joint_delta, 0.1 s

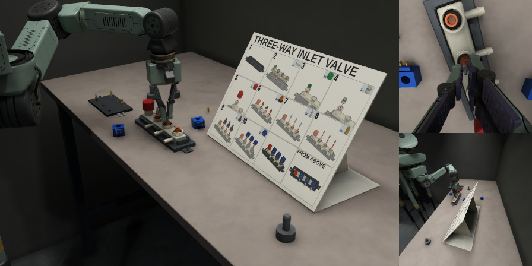R joints -63 107 77 123 69 91 44, 608 -16 922, 0 0 -100, -96 29 0, 7. Torso joints 618. Base. Camera 84 -993 1391, 49 76 -44, 83 -55 -2

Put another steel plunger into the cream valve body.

R500499502501502498500510 B500500500
